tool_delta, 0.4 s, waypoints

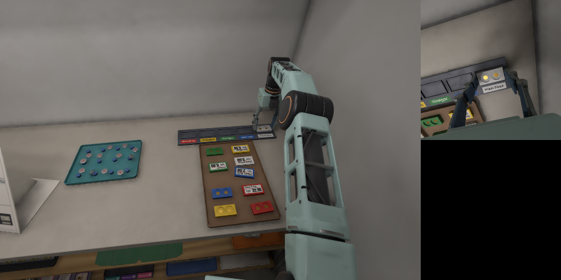R 249 600 702, 0 100 -1, 99 0 11, 73. Base. Camera 638, 0 70 71, 100 0 0

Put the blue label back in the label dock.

R472478462500500514471 B500500500
